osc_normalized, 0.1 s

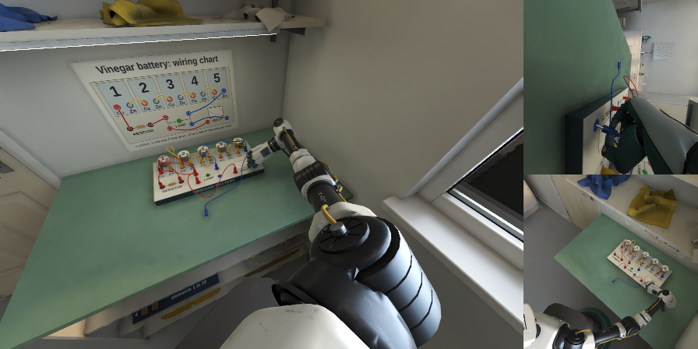R 549 -481 906, 73 13 -68, -18 98 0, 1, tips 18 35 106, 19 56 108, 7 45 63, -10 43 56, -22 41 51. Base. Head -45 45. Camera 59 -63 1483, 49 -50 -72, -71 -71 1

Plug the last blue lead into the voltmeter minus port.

[-0.014, -0.005, 0.001, 0.000, 0.000, 0.000, 1.00, 0.000, 0.000, 0.000, 0.000, 0.000, 0.000, 0.000, 0.000, 0.000, 0.000, 0.000, 0.000, 0.000, 0.000, 0.000, 0.000, 0.000, 0.000, 0.000, 0.000]
